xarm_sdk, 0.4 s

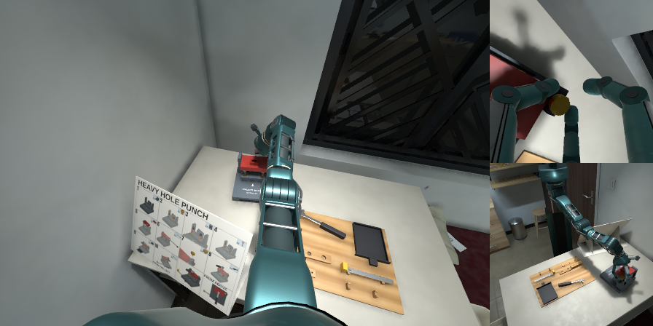R 694 309 155, 53 5 -85, 51 -82 27, 34, tips 0 -26 153, 22 13 152, -22 13 152. Base. Head 34 46. Camera 97 46 742, 58 39 -71, 56 -83 0
arm.set_servo_cartesian([693.9, 309.2, 154.7, 162.4, -27.3, 39.9])
arm.set_gripper_position(198)
arm.move_thumb(0.0, -25.8, 152.6)
arm.move_index(21.7, 12.5, 152.2)
arm.move_middle(-22.2, 12.8, 152.5)
base.move(0.0, 0.0, 0.0)
head.move(34.1, 45.5)

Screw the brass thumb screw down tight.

arm.set_servo_cartesian([685.7, 309.6, 157.1, 161.7, -28.9, 50.1])
arm.set_gripper_position(195)
arm.move_thumb(0.0, -26.1, 152.6)
arm.move_index(21.2, 12.3, 152.1)
arm.move_middle(-22.4, 12.4, 152.5)
